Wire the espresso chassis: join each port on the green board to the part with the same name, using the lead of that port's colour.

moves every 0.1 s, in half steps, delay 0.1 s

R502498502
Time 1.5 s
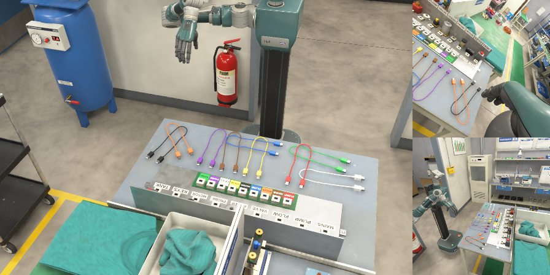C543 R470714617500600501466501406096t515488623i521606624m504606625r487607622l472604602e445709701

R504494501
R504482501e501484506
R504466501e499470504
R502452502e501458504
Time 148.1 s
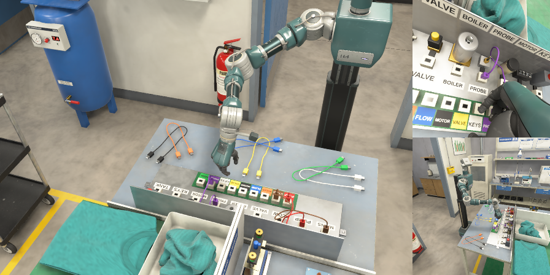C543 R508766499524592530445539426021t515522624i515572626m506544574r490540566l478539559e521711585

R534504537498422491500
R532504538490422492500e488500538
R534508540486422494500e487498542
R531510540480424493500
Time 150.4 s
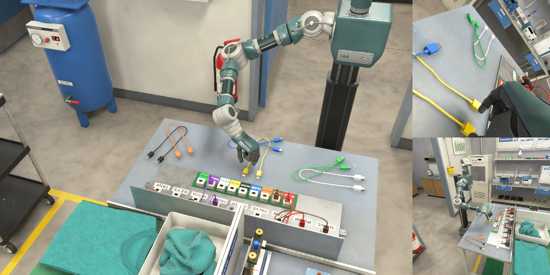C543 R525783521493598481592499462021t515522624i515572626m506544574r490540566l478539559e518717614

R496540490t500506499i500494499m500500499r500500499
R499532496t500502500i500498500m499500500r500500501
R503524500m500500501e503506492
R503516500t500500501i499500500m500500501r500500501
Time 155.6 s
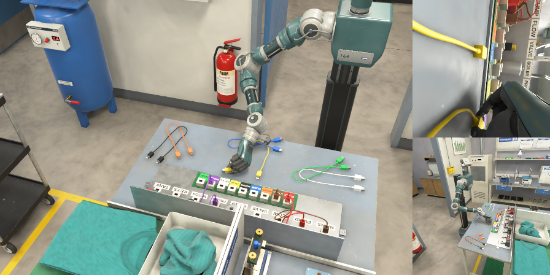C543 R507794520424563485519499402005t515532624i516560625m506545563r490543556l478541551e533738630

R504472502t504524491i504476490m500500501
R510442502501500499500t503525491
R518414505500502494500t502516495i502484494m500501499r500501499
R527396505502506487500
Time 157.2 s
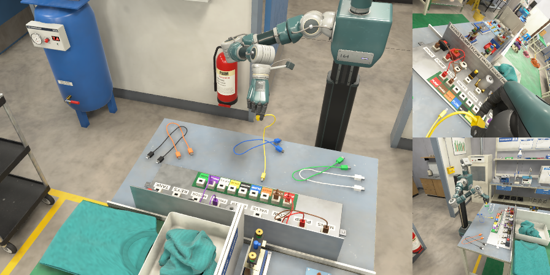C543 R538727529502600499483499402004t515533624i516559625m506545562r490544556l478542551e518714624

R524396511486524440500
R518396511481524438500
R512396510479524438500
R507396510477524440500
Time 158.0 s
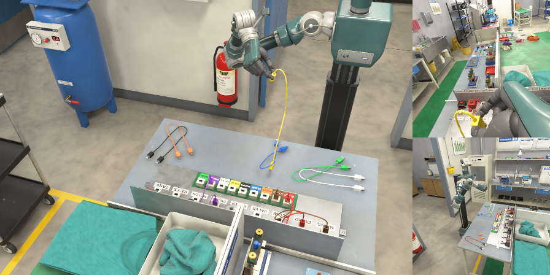C543 R544684530567564462450500413004t515533624i516559625m506545562r490544556l478542551e520719621

R497394503484512474500
R497400503489508483500
R497414503493504490500
R499432501
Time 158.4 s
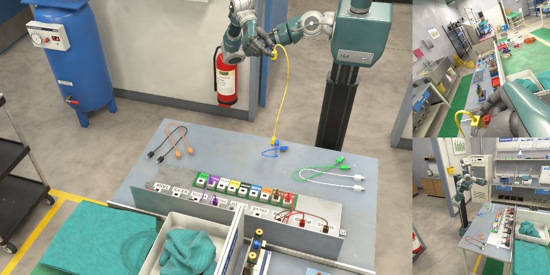C543 R543663530572548450443500418004t515533624i516559625m506545562r490544556l478542551e516712618

R500452500
R503472500t504523491i504477490
R503488500t503515495i502484494l500501499
Rt503514496i502486495
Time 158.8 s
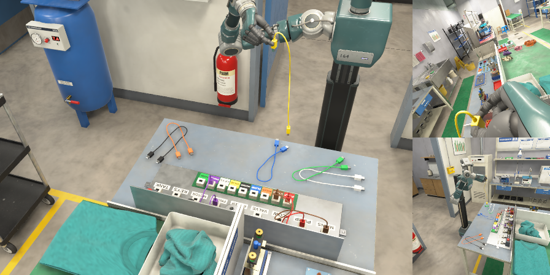C543 R542654530573547450443500418004t515533624i516560625m506545562r490544556l478542551e514702619

hold
hold
hold
hold
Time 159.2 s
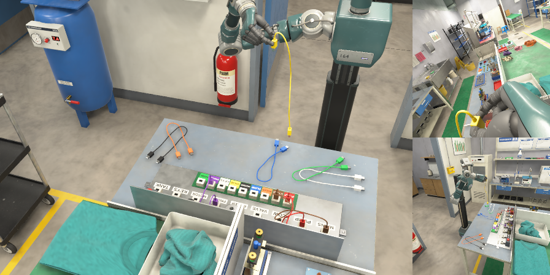C543 R542654530573547450443500418005t516532624i516560625m506545562r490544555l478542550e513702619

R506498500
hold
hold
hold
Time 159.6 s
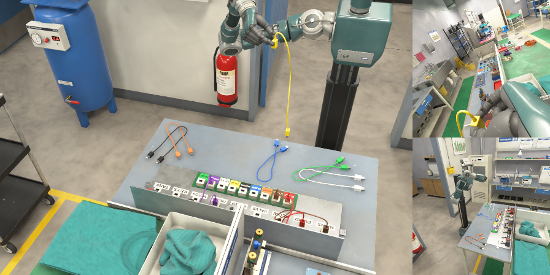C543 R542654530573547450443500418005t516532625i516560625m506545562r490544555l478542550e513702619

hold
hold
hold
hold
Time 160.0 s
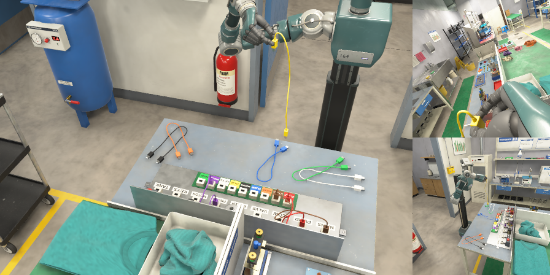C543 R542654530573547450443500418005t516532625i516560625m506545562r490544555l478542550e513702619

hold
hold
Rt501515495
hold
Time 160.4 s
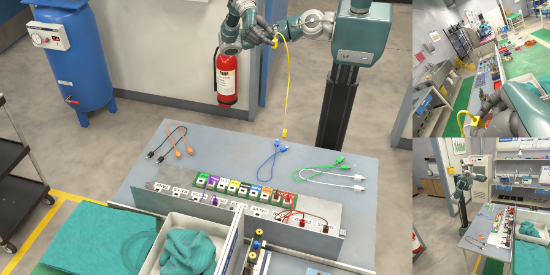C543 R542654530573547450443500418005t516532625i516560625m506545562r490544555l478542550e513702619

hold
hold
hold
hold
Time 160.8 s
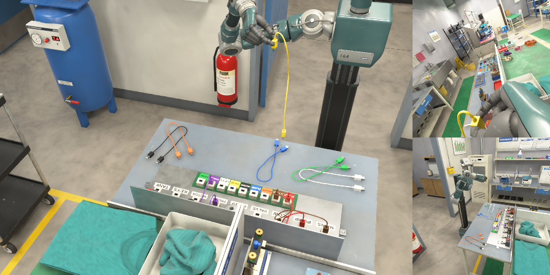C543 R542654530573547450443500418005t515532624i516560625m506545562r490544555l478542550e513702619

hold
hold
hold
hold
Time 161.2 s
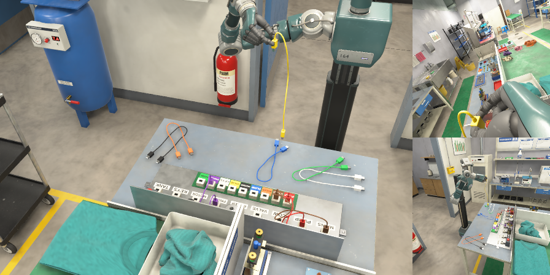C543 R542654530573547450443500418005t515532624i516560625m506545562r490544555l478542550e513702619

hold
hold
hold
hold
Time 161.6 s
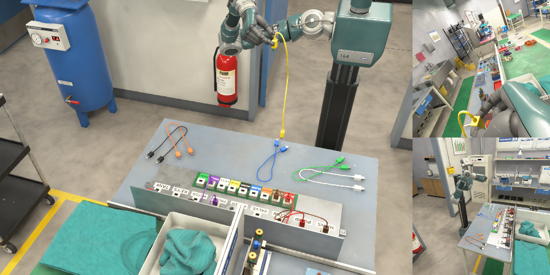C543 R542654530573547450443500418005t515532624i516560625m506545562r490544555l478542550e513702619

hold
hold
hold
hold
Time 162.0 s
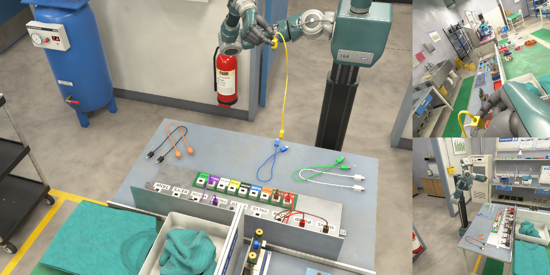C543 R542654530573547450443500418005t515532624i516560625m506545562r490544555l478542550e513702619

hold
hold
hold
hold
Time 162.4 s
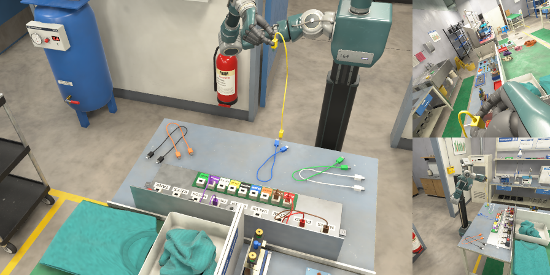C543 R542654530573547450443500418005t515532624i516560625m506545562r490544555l478542550e513702619

hold
hold
R484502512
R459506527
R426514546501500501500
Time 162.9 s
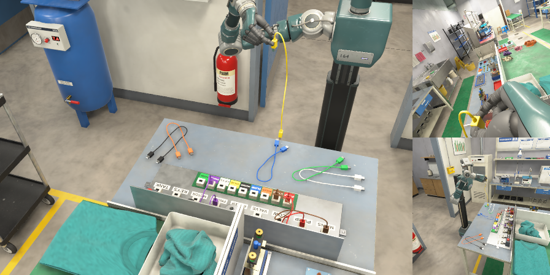C543 R541654530573547450443500418005t515532624i516560625m506545562r490544555l478542550e514702619

R403518559504502507500
R391520565509504513500t501518494i503482493l500499501
R391522565513504520500t502521493i504480492
R392524563519506526500t502524491i504477490
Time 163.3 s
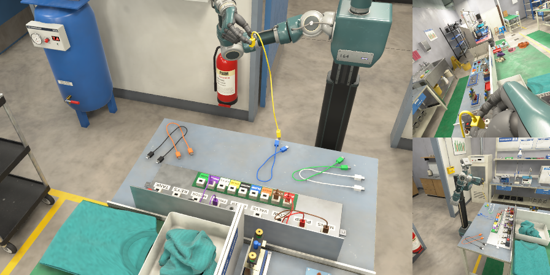C543 R522658541570551450442500418005t515532624i516560625m506545562r490544555l478542550e515708621

R392528563523508531500t503527489i505474488
R395536561527512535500t504529488i502471486
R398546555529514538500t508529487i502470484
R404560550532516538500t509530487i505470485
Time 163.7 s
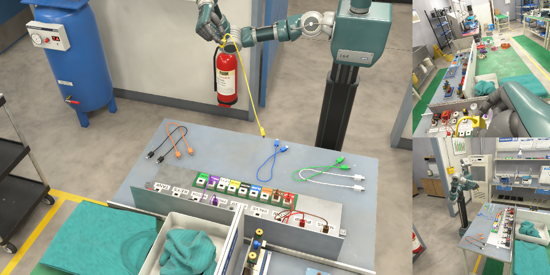C543 R497667555553573457437500422004t511533624i516559625m506545562r490544556l478542551e515701628

R413574541531518534500
R431596528523522525500e515548513
R450614513514524515500e525576510
R475626496504528504500e537602502
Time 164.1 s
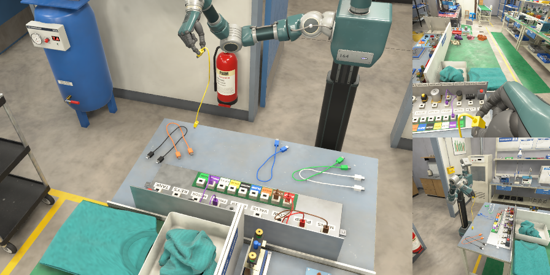C543 R479684563533588466428500431004t514533624i516559625m506545562r490544556l478542551e517710631

R497628481496532498500
R516628467493536495500
R527622456490538495500t506524491i504477490l501501499
R536614445489538494500t504515495i502485495
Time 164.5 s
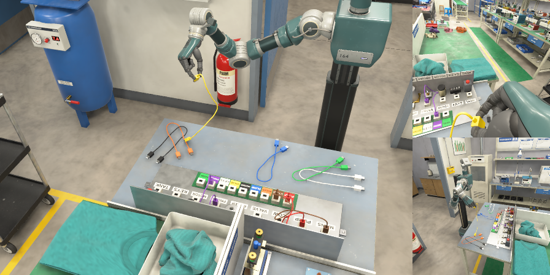C543 R478710558525587457414500449004t514533624i516559625m506545562r490544556l478542551e529733629

R544606435489536494500t504514495i502486495
R547596421489534497500t502514495
R549588412489534497500
R552578403487538498500
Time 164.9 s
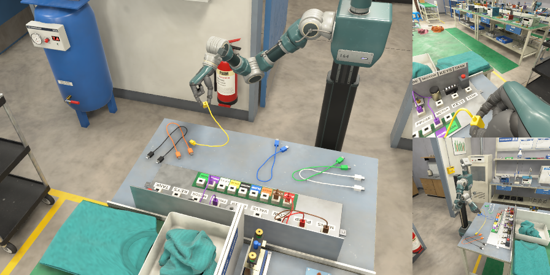C543 R485729546517583447405500470005t517532624i516560625m506545562r490544555l478542550e540746626

R554570399487540498500
R553562395487542498500
R551560393486542499500t500514496l500499501
R549562393487540501500
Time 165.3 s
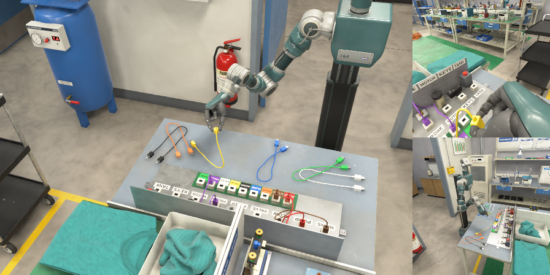C543 R495745525502578437400500497005t517532624i516560625m506545562r490544555l478542550e554757613

R547566394489538502500t500516495i503484494
R543574399489536502500t500515496i502486495e558510430
R538584408491530502500t501518494i503483493e525498456
R524586435494520503500t502521493i504480492e500494479
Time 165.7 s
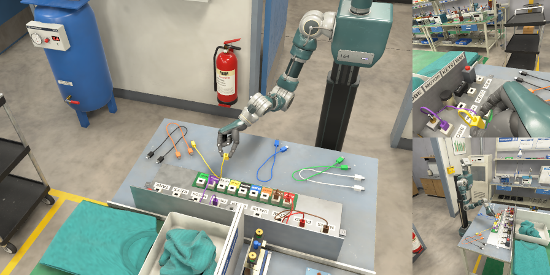C543 R504758502484572433403500523005t516532624i516560625m506545562r490544556l478542551e569762595

R513578458t501518494i503483493e502498487
R505562479t502521493i503480492e504502496
R503542492t502524491i502477490e506502497
R501520499t502516495i502484494l500501499
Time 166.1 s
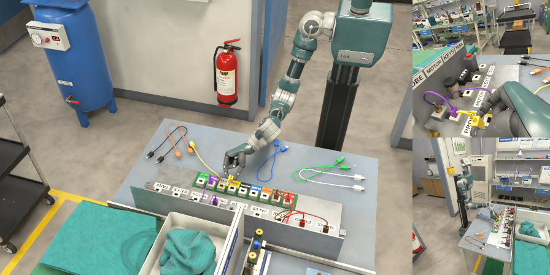C543 R507774492477570433405500532005t515532624i516559625m506545562r490544556l478541551e570762592

Rt502514496i500486495
Rt504514496
R501498501500502500500l501500500
hold
